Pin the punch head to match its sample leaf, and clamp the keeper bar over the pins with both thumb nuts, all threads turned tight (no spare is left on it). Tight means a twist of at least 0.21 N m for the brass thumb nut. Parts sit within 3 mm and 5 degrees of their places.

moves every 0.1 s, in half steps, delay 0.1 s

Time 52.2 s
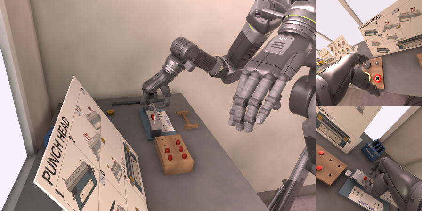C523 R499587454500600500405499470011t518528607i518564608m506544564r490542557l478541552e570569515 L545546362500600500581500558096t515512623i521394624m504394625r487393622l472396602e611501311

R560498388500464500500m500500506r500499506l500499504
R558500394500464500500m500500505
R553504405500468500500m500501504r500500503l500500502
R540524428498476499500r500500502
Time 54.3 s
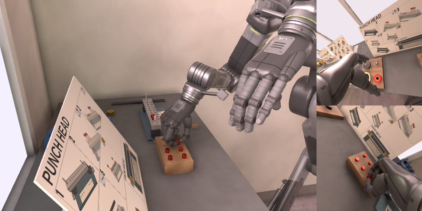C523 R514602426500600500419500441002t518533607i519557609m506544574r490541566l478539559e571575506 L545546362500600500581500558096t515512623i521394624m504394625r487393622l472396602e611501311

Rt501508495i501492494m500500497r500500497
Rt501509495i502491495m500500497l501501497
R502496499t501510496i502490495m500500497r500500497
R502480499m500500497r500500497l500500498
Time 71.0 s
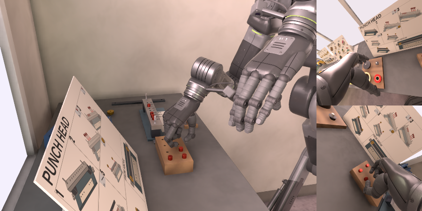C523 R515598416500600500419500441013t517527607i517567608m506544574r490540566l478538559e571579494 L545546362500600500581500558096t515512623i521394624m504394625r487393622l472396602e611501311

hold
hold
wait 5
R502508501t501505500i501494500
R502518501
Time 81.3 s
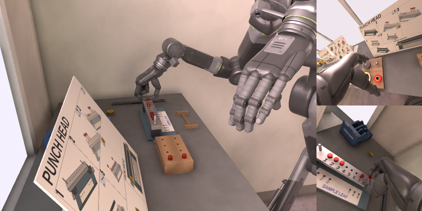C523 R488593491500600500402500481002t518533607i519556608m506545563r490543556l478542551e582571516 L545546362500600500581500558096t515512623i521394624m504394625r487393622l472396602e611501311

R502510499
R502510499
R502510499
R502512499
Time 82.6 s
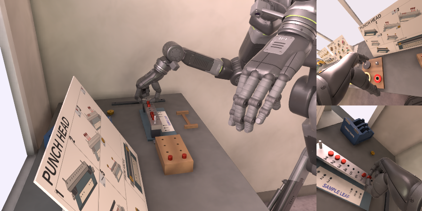C523 R489593490500600500402500481004t518532607i518558608m506545563r490543556l478542551e582571516 L545546362500600500581500558096t515512623i521394624m504394625r487393622l472396602e611501311

R520448445500492500500t500496501i499503500
R529468417500488500500t499494500i499508500m500499505r500499504l500499501
R536486398500486500500t499497500m500498507l501498505
R542496379500482500500t499499499m500498507r501497504l500499504
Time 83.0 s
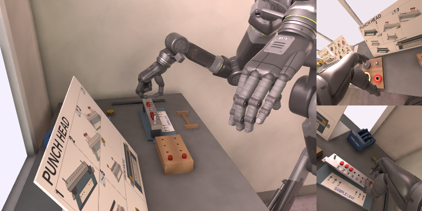C523 R493587478500600500403500474013t517526607i518565608m506544567r490542559l478540553e580571515 L545546362500600500581500558096t515512623i521394624m504394625r487393622l472396602e612501311

R547498368500480500500m500500506r500499505l500499503
R549498360500478500500r500499505l501498503
R550498358498478499500m500501503r500501503l501499503
R550498358498478499500r500500502
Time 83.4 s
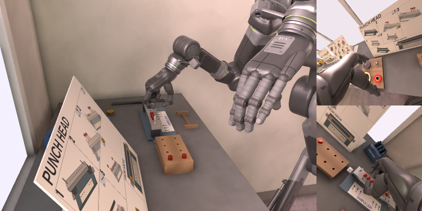C523 R502587452500600501408500462013t517527606i517567608m506544573r490540565l479538557e576575507 L545546362500600500581500558096t515512623i521394624m504394625r487393622l472396602e611501311

R550498358498480499500l500500502
R549498360500480500500
R549498362500480500500l500500501
R545498374500480500500
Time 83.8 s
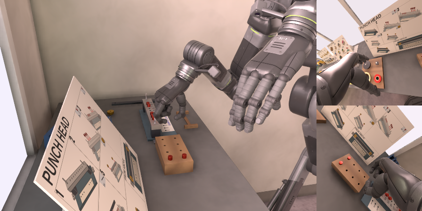C523 R511587427500600501413500450013t517527606i517567608m506544574r490540566l478538559e570579493 L545546362500600500581500558096t515512623i521394624m504394625r487393622l472396602e611501311

R539504388498482499500
R530524417498486499500
R521546442
R513558468500496500500
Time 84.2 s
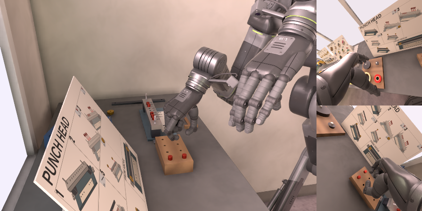C523 R516591409500600500418500442013t517527606i517567608m506544574r490540566l478539559e570581483 L545546362500600500581500558096t515512623i521394624m504394625r487393622l472396602e611501311

R508554488
R502534501
hold
hold
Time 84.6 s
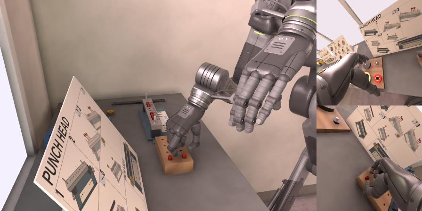C523 R517598408500600500419500442013t517527606i517567608m506544574r490540566l478539559e573582484 L545546362500600500581500558096t515512623i521394624m504394625r487393622l472396602e611501311

hold
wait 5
R501510502t501505500i501495500
R499518502
R499522502i500495500
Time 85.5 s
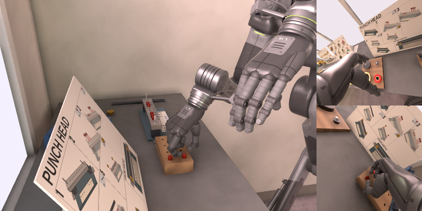C523 R517600408500600500419500442008t518530607i518563608m506544574r490540566l478539559e574582485 L545546362500600500581500558096t515512623i521394624m504394625r487393622l472396602e611501311

R500514500t500502500i500495500
R502508501i500495500
Rt500502500i501494500
Rt500503500i500499500
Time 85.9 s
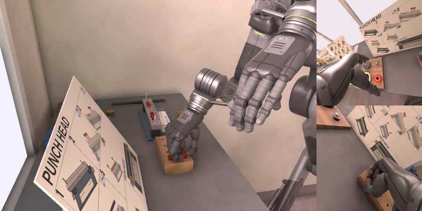C523 R517602408500600500419500442003t518533607i518557609m506544574r490540566l478539559e574582485 L545546362500600500581500558096t515512623i521394624m504394625r487393622l472396602e611501311

Rt500501499i500498499
Rt500505497i501494496m500500498r500500498l501501498
Rt501508495i502490494m500500497r500500497
Rt501509495m500500497r500500497l501501497
R502494501t501509496i502489495m500500497r500500497
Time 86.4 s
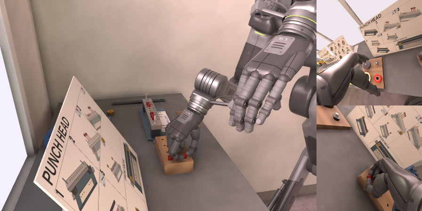C523 R517602408500600500419500442001t518534606i518557608m507544572r490540564l479540557e575582485 L545546362500600500581500558096t515512623i521394624m504394625r487393622l472396602e611501311

R502480501m500500497r500500497l500500498
R502462501i502489494m500500497r500500497l500500498
R502448501m500500497r500500497l500500498
R502440501
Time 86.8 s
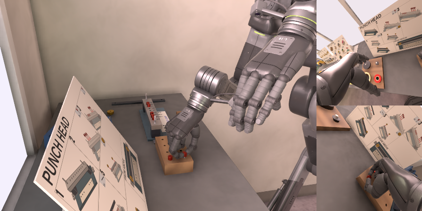C523 R517598408500600500419500442001t518534606i518557609m507544568r490540560l479540554e573582484 L545546362500600500581500558096t515512623i521394624m504394625r487393622l472396602e611501311

R501426502m500500497r500501497l500501498
R498416508
R491418531500504500500m500500497l500501498
R481436557501508498500
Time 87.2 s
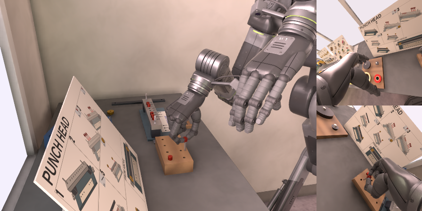C523 R517585409500600500419500442001t518534606i518557609m507544565r490541557l478541552e566581480 L545546362500600500581500558096t515512623i521394624m504394625r487393622l472396602e611501311

R473460584501512498500m500501498r500501499l500501499
R466480603500514500500
R462494614500516500500
R461498620500516500500r499502499
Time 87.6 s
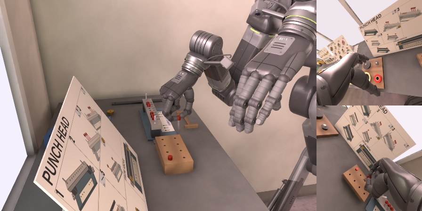C523 R511578425500600500414500448002t518534606i518557609m507545562r490542556l478542551e566579490 L545546362500600500581500558096t515512623i521394624m504394625r487393622l472396602e611501311

R461498620500518500500
R461500620500518500500e530488561
R461498620502518501500e529488552
R460498622502518501500
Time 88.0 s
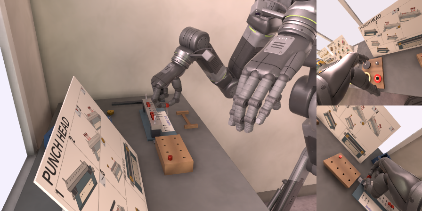C523 R504578447500600499409500458002t518534606i518557609m507545562r490543555l478542551e571576502 L545546362500600500581500558096t515512623i521394624m504394625r487393622l472396602e611501311

R459498619502518501500
R459498619500518500500
R459498619500518500500
R461498618502518501500
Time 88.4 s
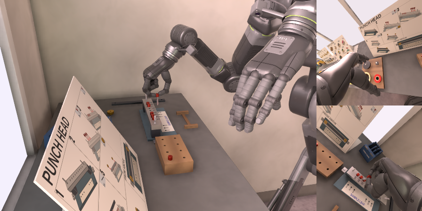C523 R496578470500600499405500469002t518534606i518557609m507545562r490543555l478542551e575573510 L545546362500600500581500558096t515512623i521394624m504394625r487393622l472396602e611501311

R464498610502516501500
R468502597502514501500
R476516576502512501500
R482534553502508501500
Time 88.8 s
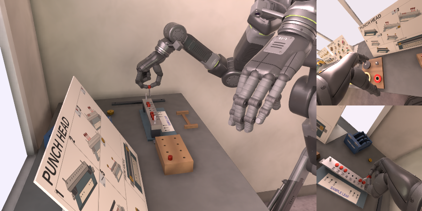C523 R489579490500600499402500478002t518534606i518557609m507545562r490543555l478542551e575571514 L545546362500600500581500558096t515512623i521394624m504394625r487393622l472396602e611501311

R492548529
R497548510
R502532499
hold
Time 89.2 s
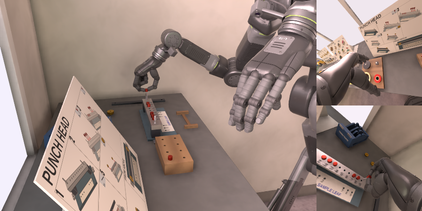C523 R487587495501600500402501481002t518534606i518557609m507545562r490543555l478542551e579572514 L545546362500600500581500558096t515512623i521394624m504394625r487393622l472396602e612501311

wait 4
R501498498
hold
hold
R501498498
R501502498
R500504500
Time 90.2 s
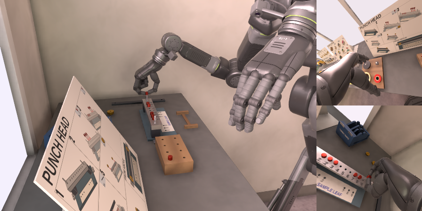C523 R487588495500600500402500481002t518534606i518557609m507545562r490543555l478542551e579572513 L545546362500600500581500558096t515512623i521394624m504394625r487393622l472396602e611501311

R502504501
R502502501
R500502500
R501502498
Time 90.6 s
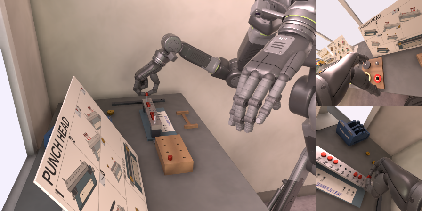C523 R487589496500600500402500481002t518534606i518557609m507545562r490543555l478542551e580572513 L545546362500600500581500558096t515512623i521394624m504394625r487393622l472396602e611501311

R501504498
R501506498
R502510499
R502512499t501509496i502489492
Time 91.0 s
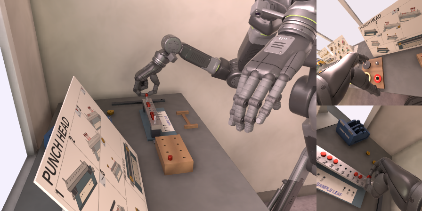C523 R487590496500600500402500481002t518534606i518557609m507545562r490543555l478542551e580573513 L545546362500600500581500558096t515512623i521394624m504394625r487393622l472396602e611501311

R502512499
R502512499
R502510499
R502510499
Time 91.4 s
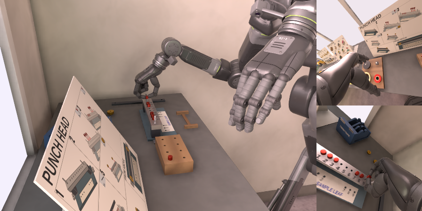C523 R487593496500600500402500481002t518534606i518557608m507545562r490543555l478542551e582573512 L545546362500600500581500558096t515512623i521394624m504394625r487393622l472396602e611501311

R501510498
R502512499
R502512499
R502512499
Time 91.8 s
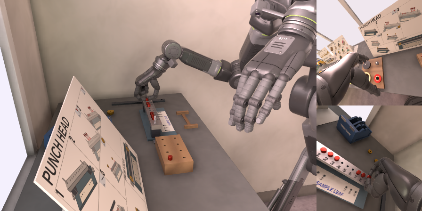C523 R487596496500600500402500481002t518534606i518557608m507545562r490543555l478542551e583574512 L545546362500600500581500558096t515512623i521394624m504394625r487393622l472396602e611501311

hold
R501502498
R501498498
hold
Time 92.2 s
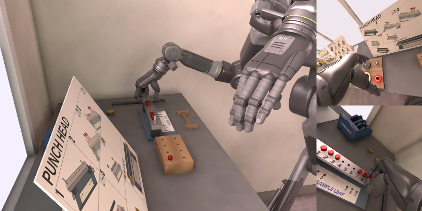C523 R487597496500600500402500481002t518534606i518557608m507545562r490543555l478542551e583574511 L545546362500600500581500558096t515512623i521394624m504394625r487393622l472396602e611501311

hold
Rt501506497i502492495
R501492498t500502500i500497499
R500472500500502500500t500499500i500501500
R499450504500508500500t500498500
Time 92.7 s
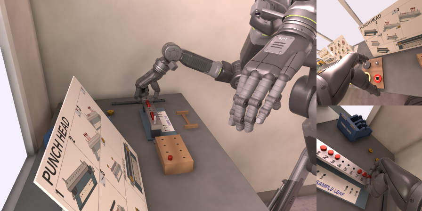C523 R487597495500600500402500481002t518533607i518557609m507545562r490543555l478542551e583574512 L545546362500600500581500558096t515512623i521394624m504394625r487393622l472396602e611501311

R494444519500528500500t500498500i500502499
R490452535500548500500t500497500i500502499
R484470547500564500500t500494501i499508499m500499502r500499502l500499501
R482484553500572500500t499490500i498512500m500499507r500498504l501498503
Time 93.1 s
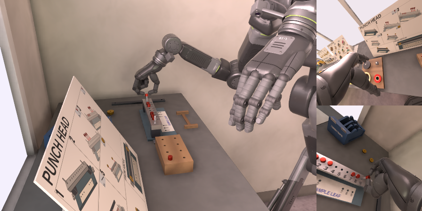C523 R486588500500600500400500501007t518530607i518560608m507545562r490543556l478542551e578574510 L545546362500600500581500558096t515512623i521394624m504394625r487393622l472396602e611501311

R482496555500574500500t499492501i499511500m500498507r501497505l501498506
R482498555502574501500t499496499i499506500m500499507r500499506l500500504
R482500555502574501500m500500505r500500504l500500502
R482500555502576501500r500501503l500500502
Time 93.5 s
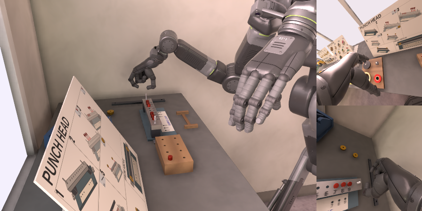C523 R482587510500600499412500547021t517521607i517572608m507543571r490541562l478540556e572576504 L545546362500600500581500558096t515512623i521394624m504394625r487393622l472396602e611501311

R482502555501576498500m500501502r500500502
R482506553501576498500r500500502
R482520553502574499500l501500501
R485540552502570501500r500499501
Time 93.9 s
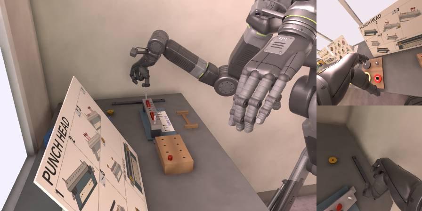C523 R479588521500600499444501583021t517522606i517572608m507544574r490541565l478540558e562575497 L545546362500600500581500558096t515512623i521394624m504394625r487393622l472396602e611501311

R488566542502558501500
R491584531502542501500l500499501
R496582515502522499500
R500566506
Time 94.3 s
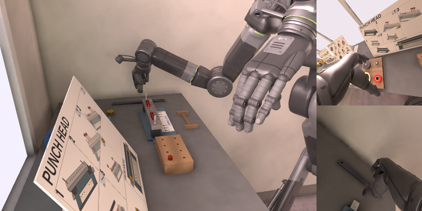C523 R476601528500600500476500597021t517522606i517572608m507544574r490540566l479539559e558575492 L545546362500600500581500558096t515512623i521394624m504394625r487393622l472396602e612501311

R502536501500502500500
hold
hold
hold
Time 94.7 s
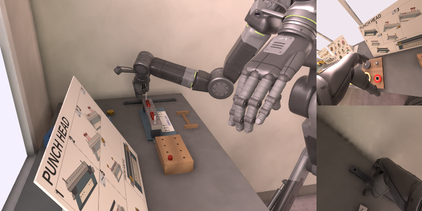C523 R476607529500600500478500597021t517522606i517572608m507544574r490540566l478539559e558575492 L545546362500600500581500558096t515512623i521394624m504394625r487393622l472396602e612501311

hold
R504472499
R513450500
R534438504
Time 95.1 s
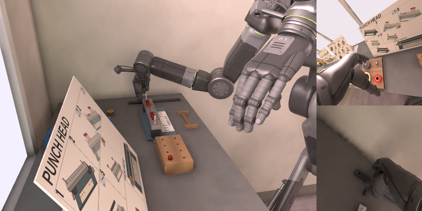C523 R477603529500600500478500597021t517522606i517572608m507544574r490540566l478539559e558575492 L545546362500600500581500558096t515512623i521394624m504394625r487393622l472396602e612501311

R561454505e541512516
R575488507e563520512
R573522507e570522504
R551546504500500500500e556518495
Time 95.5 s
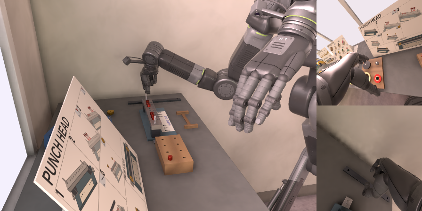C523 R488600530500600500477500597021t517522606i517572608m507544574r490540566l478539559e568578494 L545546362500600500581500558096t515512623i521394624m504394625r487393622l472396602e612501311

R525550501
R506536500
hold
hold
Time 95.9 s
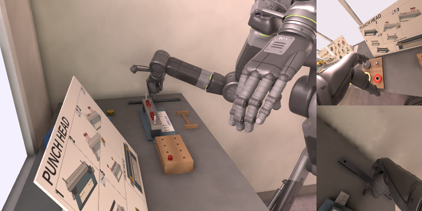C523 R491607531500600500477500597021t517522606i517572608m507544574r490540566l478539559e573580493 L545546362500600500581500558096t515512623i521394624m504394625r487393622l472396602e611501311

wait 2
R504498499
R509500498
R513502500
R513502500500502500500
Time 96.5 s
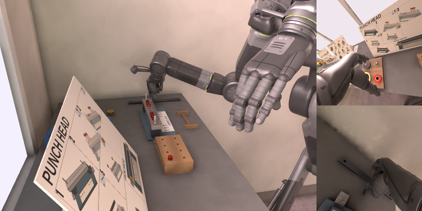C523 R492608531500600500477500597021t517522606i517572608m507544574r490540566l478539559e574580492 L545546362500600500581500558096t515512623i521394624m504394625r487393622l472396602e611501311

R514502502
R512504501
R506508500
R502510499
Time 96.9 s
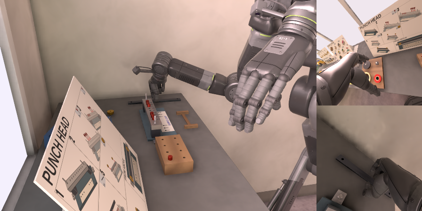C523 R494609531500600500478500598021t517522606i517572608m507544574r490540566l478539559e575581492 L545546362500600500581500558096t515512623i521394624m504394625r487393622l472396602e611501311

R501512498
R501510498
R501510498
R502508499
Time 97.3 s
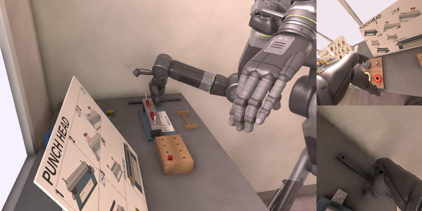C523 R494611531500600500478500598021t517522606i517572608m507544574r490540566l478539559e576581492 L545546362500600500581500558096t515512623i521394624m504394625r487393622l472396602e611501311

hold
R501496498
R501496498
hold
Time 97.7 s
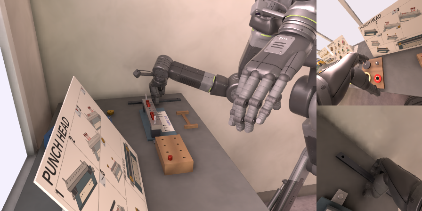C523 R494611531500600500478500598021t517522606i517572607m507544574r490540566l478539559e576581492 L545546362500600500581500558096t515512623i521394624m504394625r487393622l472396602e611501311

hold
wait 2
Rt500504500i500496500
Rt500505500i500495500
hold
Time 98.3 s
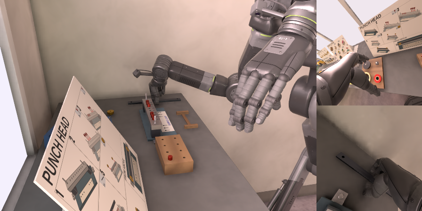C523 R494611531500600500478500598016t517525606i517569608m507544574r490540566l478539559e576581492 L545546362500600500581500558096t515512623i521394624m504394625r487393622l472396602e611501311

Ri500495500
Rt500502500i500495500
Ri501495500
Rt501503500i501495500
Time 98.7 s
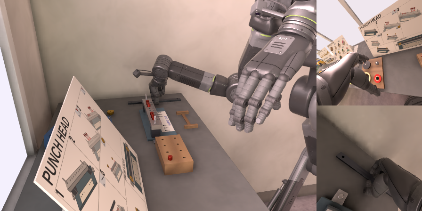C523 R494611531500600500478500598011t517528606i518563608m507544574r490540566l478539559e576581492 L545546362500600500581500558096t515512623i521394624m504394625r487393622l472396602e611501311

Rt501503500i500500501
Rt501504500i500501500
Rt500504498i501494497
Rt501511495i502486493m500500497r500500497l501501498
Rt502517491i504481489
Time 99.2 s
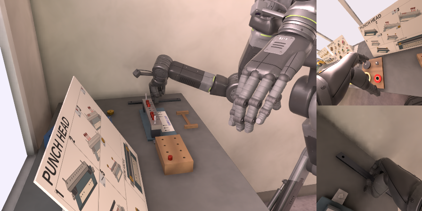C523 R494611531500600500478500598007t517530606i518561608m507544573r490540565l479539559e576581492 L545546362500600500581500558096t515512623i521394624m504394625r487393622l472396602e611501311

Rt502518491m500500497r500500497l501500497
Rt502520490i504480488m500500497r500500497l500500498
Rm500500497r500500497l500500498
Rm500500497r500500497l500500498
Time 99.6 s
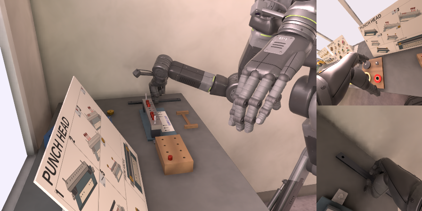C523 R494611531500600500478500598007t518531607i518561608m507544569r490540561l479540556e576581492 L545546362500600500581500558096t515512623i521394624m504394625r487393622l472396602e611501311

hold
Rt502520489m500500497r500501497l502498499
hold
hold
hold
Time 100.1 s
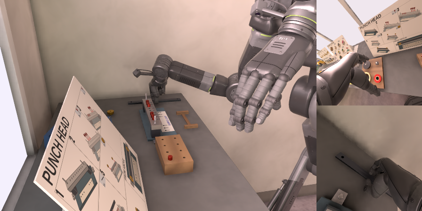C523 R494611531500600500478500598007t518531607i519561608m507544565r491540558l480538554e576581492 L545546362500600500581500558096t515512623i521394624m504394625r487393622l472396602e611501311

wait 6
R501494498
R501488498
R500470500
R500450500
R502434499
